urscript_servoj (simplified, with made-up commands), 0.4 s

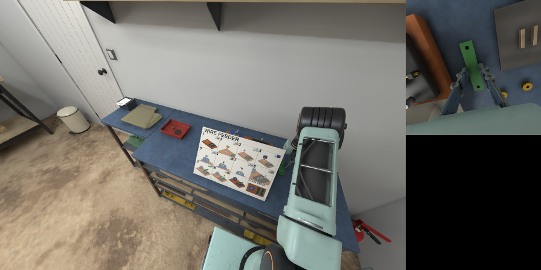R joints 2 65 -18 72 24 46 -25, 623 -130 804, 0 0 -100, -2 -100 0, 31. Torso joints 404. Base. Camera -5 165 1543, 65 26 -71, 37 -93 0
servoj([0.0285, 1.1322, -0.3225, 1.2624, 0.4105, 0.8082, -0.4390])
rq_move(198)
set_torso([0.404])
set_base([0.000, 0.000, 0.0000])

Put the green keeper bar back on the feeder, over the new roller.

servoj([0.0248, 1.1043, -0.3271, 1.2741, 0.4037, 0.8244, -0.4361])
rq_move(255)
